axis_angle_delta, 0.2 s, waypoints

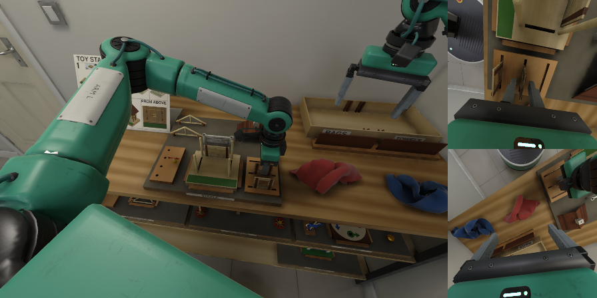R 624 -100 314, 1 0 -100, 0 100 0, 110. L 536 87 78, 0 0 -100, 95 31 0, 26. Camera 128 35 572, 62 30 -72, 44 -90 0

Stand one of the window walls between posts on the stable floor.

right position: 0.0 0.0 0.0
left position: 0.0 0.0 0.0; rotation: 0.02 0.15 -0.99 0.5; gripper: 0.0
